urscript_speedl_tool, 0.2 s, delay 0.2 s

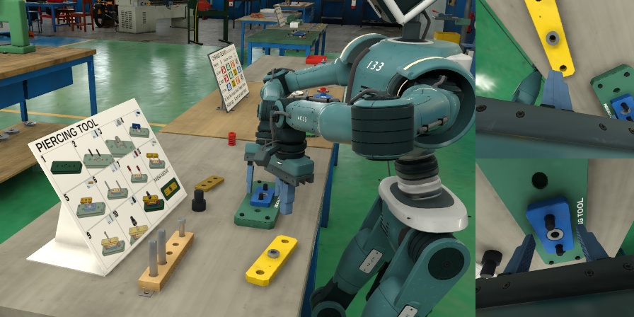R 81 527 1220, -7 94 -33, 97 -1 -23, 64. L 116 460 970, 1 100 -1, -52 1 85, 0. Base. Camera 574, 1 34 94, 100 -3 0

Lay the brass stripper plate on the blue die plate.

speedl(in_tool([0.054, -0.149, -0.077, 0.07, 0.30, 0.25]), a=5) # right
rq_move(107) # right
speedl(in_tool([0.000, 0.000, 0.000, 0.00, 0.00, 0.00]), a=5) # left
rq_move(255) # left
set_base([0.000, 0.000, 0.00])
